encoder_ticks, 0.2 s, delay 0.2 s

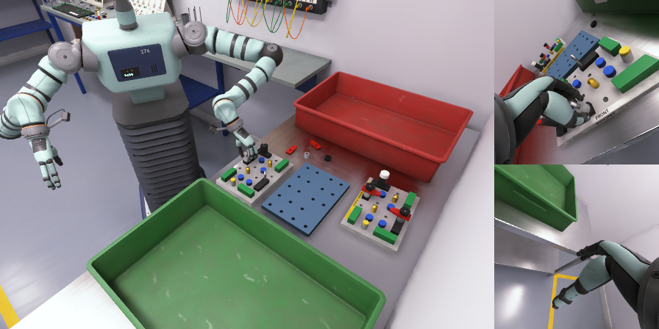R joints 37 55 -7 121 85 -117 77, 508 -291 192, 0 0 -100, 100 0 0, 81, tips 13 -10 103, 18 89 104, 3 90 105. L joints 61 72 -74 122 65 -100 142, 473 299 47, 0 1 -100, -80 -60 0, 23, tips 13 -22 104, 20 -58 105, 5 -57 105. Torso joints 201. Base. Camera 1290 37 783, -71 23 -67, 33 94 -3
2469,2669,1972,3425,3015,720,2925,81,13,-10,103,18,89,104,3,90,105,2741,2871,1210,3436,2782,907,3662,23,13,-22,104,20,-58,105,5,-57,105,201,0,0,2048

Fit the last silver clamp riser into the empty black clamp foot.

2469,2669,1972,3425,3015,720,2925,81,13,-10,103,18,89,104,3,90,105,2753,2882,1218,3447,2805,896,3661,28,13,-19,104,20,-60,105,5,-60,105,201,0,0,2048
